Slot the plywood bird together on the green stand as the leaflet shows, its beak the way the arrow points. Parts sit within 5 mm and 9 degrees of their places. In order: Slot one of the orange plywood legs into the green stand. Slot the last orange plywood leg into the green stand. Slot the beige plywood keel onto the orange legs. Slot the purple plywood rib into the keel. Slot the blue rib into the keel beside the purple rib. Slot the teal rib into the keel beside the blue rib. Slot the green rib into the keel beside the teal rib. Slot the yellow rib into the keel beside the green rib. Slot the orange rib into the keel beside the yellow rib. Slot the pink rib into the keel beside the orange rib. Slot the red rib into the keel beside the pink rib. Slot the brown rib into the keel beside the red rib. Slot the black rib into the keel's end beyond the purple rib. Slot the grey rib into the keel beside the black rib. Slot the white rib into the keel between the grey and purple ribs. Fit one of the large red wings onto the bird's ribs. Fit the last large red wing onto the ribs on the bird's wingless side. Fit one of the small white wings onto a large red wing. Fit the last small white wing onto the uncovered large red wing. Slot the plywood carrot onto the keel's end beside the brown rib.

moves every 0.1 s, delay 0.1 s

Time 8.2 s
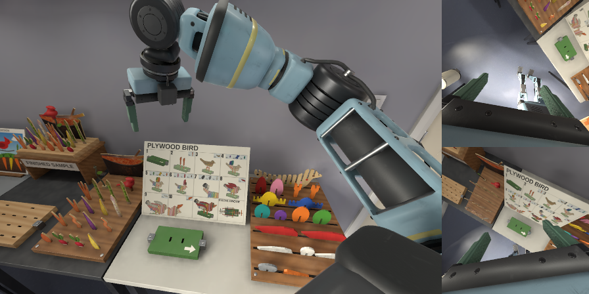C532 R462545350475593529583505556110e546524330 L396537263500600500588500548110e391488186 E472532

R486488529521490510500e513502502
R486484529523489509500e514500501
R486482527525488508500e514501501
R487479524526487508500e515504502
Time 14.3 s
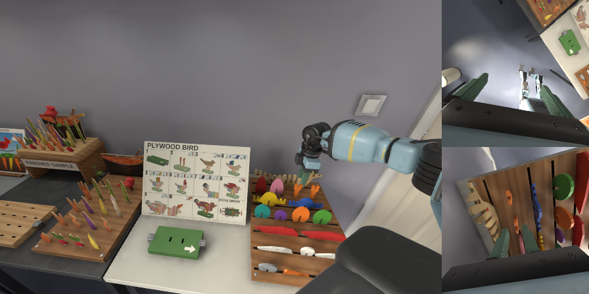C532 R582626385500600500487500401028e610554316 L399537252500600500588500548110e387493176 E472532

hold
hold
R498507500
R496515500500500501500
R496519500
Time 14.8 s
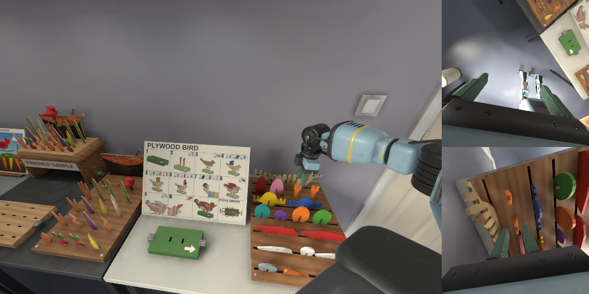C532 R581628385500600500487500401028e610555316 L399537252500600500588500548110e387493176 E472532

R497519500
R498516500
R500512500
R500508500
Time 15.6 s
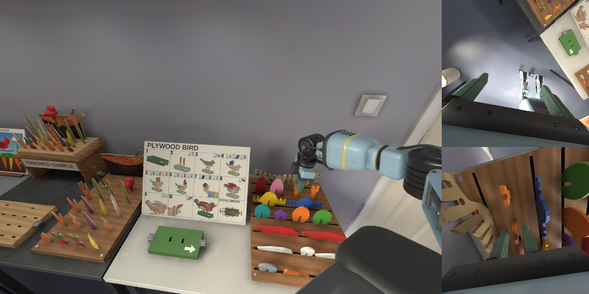C532 R580637385499600500487500401028e608558317 L399537252500600500588500548110e387493176 E472532

hold
hold
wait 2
R500499500
R500494500
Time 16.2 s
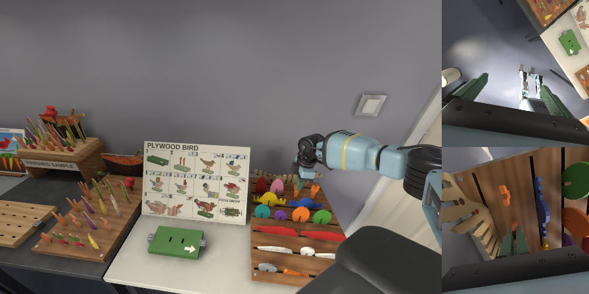C532 R580637385499600500487500401005e608558317 L399537252500600500588500548110e387493176 E472532

R500489500
R500485500
R499482499500499500500
R494476495500497500500
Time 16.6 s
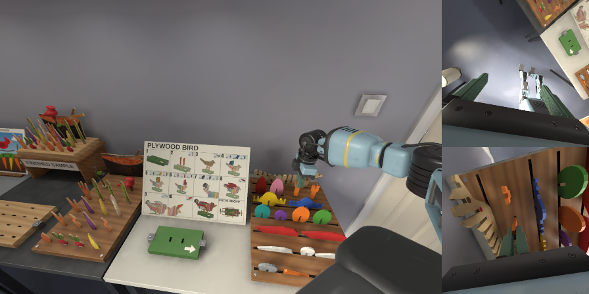C532 R580632385499600500488500401005e609557317 L399537252500600500588500548110e387493176 E472532

R486470489500494500500
R475469481500489500500
R466472475500484500500
R462477472500482500500
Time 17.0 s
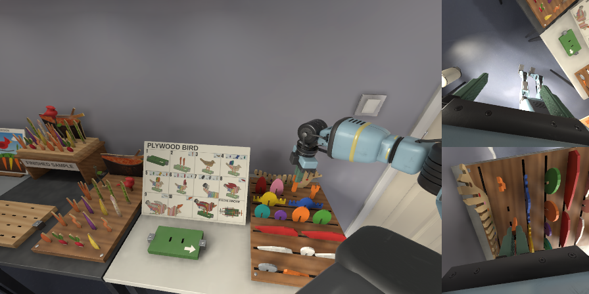C532 R572619379499600500500500400005e612553314 L399537252500600500588500548110e387493176 E472532

R460483470499482500500
R458486471499482500500
R457488472499482500500
R456489474500482500500e487496511
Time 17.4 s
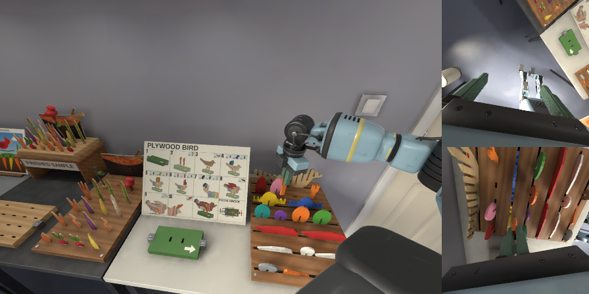C532 R554612366500600500528500404005e612552314 L399537252500600500588500548110e387493176 E472532

R454491476500482500500e482495514
R452492478500482500500
R450494480499482500500
R449497482499482500500
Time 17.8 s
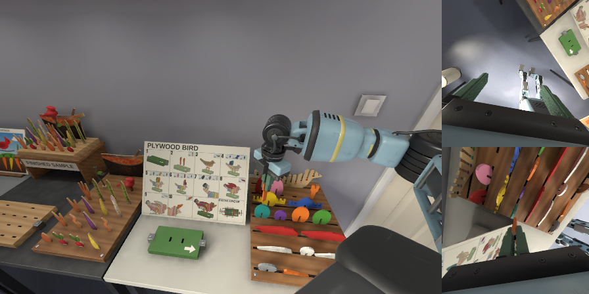C532 R534608356500600500553500415005e604551320 L399537252500600500588500548110e387493176 E472532

R448497484500482501500
R447498486500483501500e460498519
R447499488500483500500e456497518
R447499489500483500500e454499515
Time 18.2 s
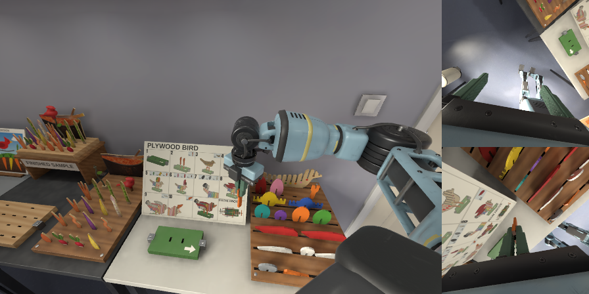C532 R511607349500600499573500432005e588550329 L399537252500600500588501548110e387493176 E472532

R447499489500484500500e452500512
R447500488500484501500e451500509
R447502488500483501500
R447501489500483501500
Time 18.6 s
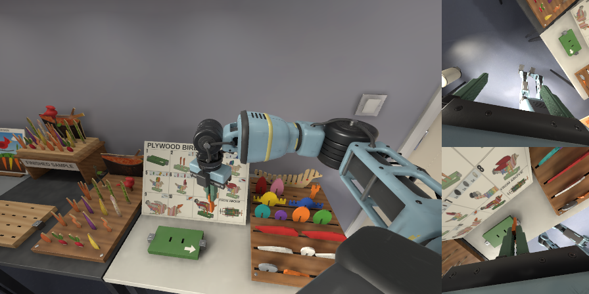C532 R488607344500600499588500452005e567550334 L399536252500600500588501548110e388493176 E472532

R447504489500484500500
R449510489500484500500
R452517490501485500500
R461525492501488501500
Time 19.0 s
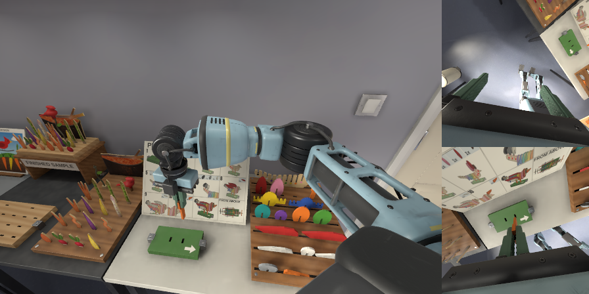C532 R466610339500600499597499476005e545552334 L399536252500600500588501548110e388493176 E472532

R472529494500491501500
R484528497500495501500
R493524499500498500500
R498518500500499500500
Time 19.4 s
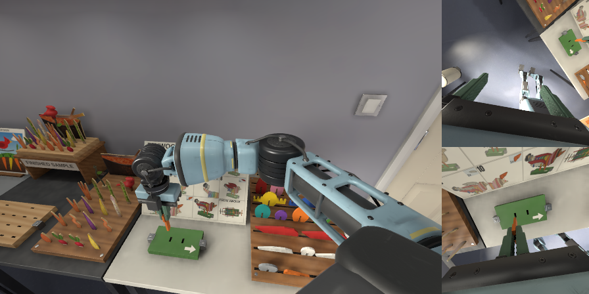C532 R455622337500600499599500487005e531558330 L399536252500600500588501548110e388493176 E472532

R500513500
R500508500
R500505500
hold
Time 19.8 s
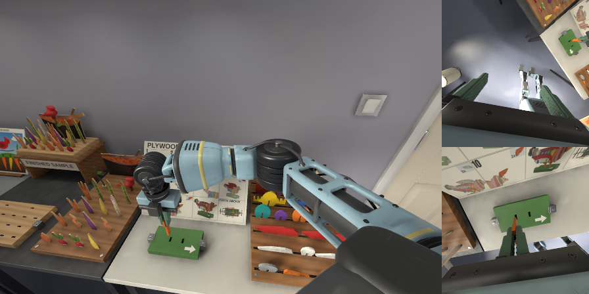C532 R455627337500600499599500487005e530561329 L399536252500600500588500548110e388493176 E472532

R500501500
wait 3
R500503499500500498500
R499506499500500496500
R498507499500500496500
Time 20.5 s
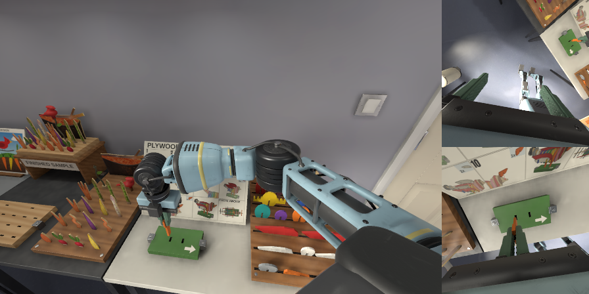C532 R455628337501600499599499487005e529561329 L399536252500600500588500548110e387493176 E472532

R498507499499500496500
R499507499499500496500
R499506500500500495500
R496506500500500492500
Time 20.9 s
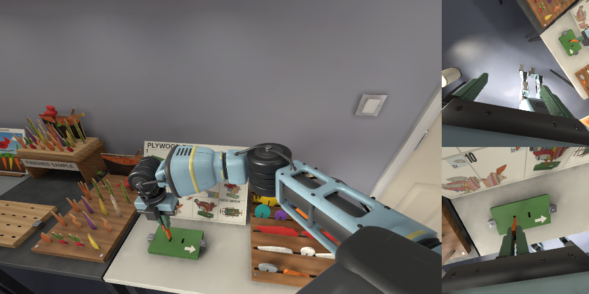C532 R454631336508600498599492487005e525563327 L399536252500600500588500548110e388493176 E472532

R494507500499500489500
R495506500499500493500
R498504500
R500503501500500500500
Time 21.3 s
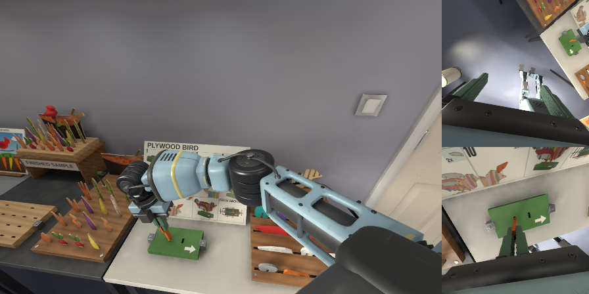C532 R452633336519598497597480488005e515564322 L399536252500600500588500548110e388493176 E472532

R499502501
R497502500
R497502500500500501500
R500502500501500506500
